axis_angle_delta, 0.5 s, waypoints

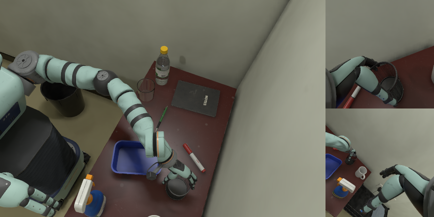R 564 -132 403, 0 0 -100, 100 0 0, 81, tips 13 -10 103, 18 89 104, 3 90 105. L 833 75 82, 9 -33 -94, -96 -26 0, 81, tips 13 12 103, 18 -88 104, 3 -82 105. Camera 801 -111 864, -15 49 -86, 93 37 5

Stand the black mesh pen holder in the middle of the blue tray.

right position: 0.0 0.0 0.0
left position: 0.0 0.0 0.0; gripper: 6.3; thumb: 0.0 -2.0 0.4; index: 0.0 1.5 0.3; middle: 0.0 0.5 0.0
